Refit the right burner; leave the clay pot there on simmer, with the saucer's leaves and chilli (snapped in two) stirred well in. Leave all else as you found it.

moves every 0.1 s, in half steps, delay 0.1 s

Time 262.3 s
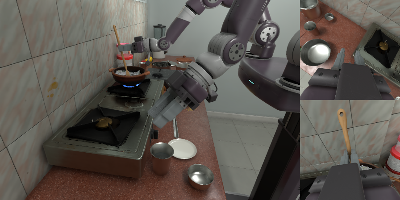C527 R461546487403515519519499598011e566487470 L504561342432571482474500597034e575459361

R491496576500516502500
R520496588500528502500
R550494572500534500500
R570494546500536500500
R572496506500536500500
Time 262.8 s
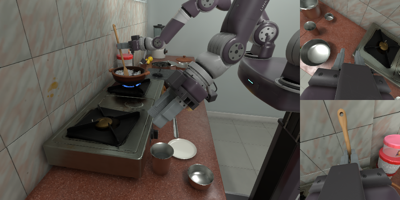C527 R459546503406514532532500595011e565489474 L504561342432571482474500597034e576459361

R560498474500536500500
R532498448500536500500
R499498437500536500500
R465500447500536500500
R442498468498536500500
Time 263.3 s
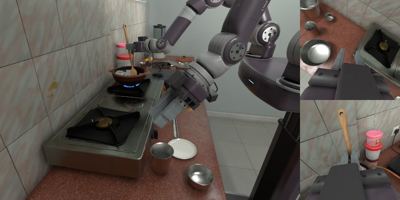C527 R472545497423513563563500577011e565487461 L504561342432571482474500597034e575459361

R441498504498534500500
R452496538498530502500
R481496562500524502500
R507496568501516504500
R514494546501508504500
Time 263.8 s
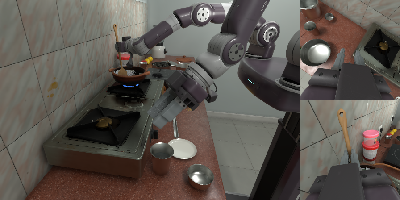C527 R460546501446515583584499555011e553504457 L504562342432571482474500597034e575459361

R508496517
hold
hold
hold
hold
